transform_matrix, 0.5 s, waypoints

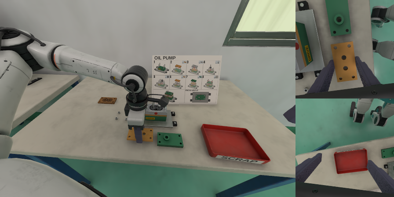R 400 -259 273, 0 1 -100, 0 100 1, 128. L 360 162 44, 0 0 -100, -94 -34 0, 58. Base. Head 24 38. Camera 149 35 429, 72 32 -62, 40 -92 0
right matrix: -1.000 0.000 -0.004 0.400 0.000 1.000 0.008 -0.259 0.004 0.008 -1.000 0.273; gripper: 0.128
left matrix: 0.339 -0.941 0.000 0.360 -0.941 -0.339 -0.004 0.162 0.004 0.001 -1.000 0.044; gripper: 0.058
base: 0.000 0.000 0.000
head: 0.414 0.668

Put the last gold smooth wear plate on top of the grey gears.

left matrix: 0.339 -0.941 0.003 0.446 -0.941 -0.339 -0.001 0.150 0.002 -0.003 -1.000 0.164; gripper: 0.048
head: 0.412 0.667
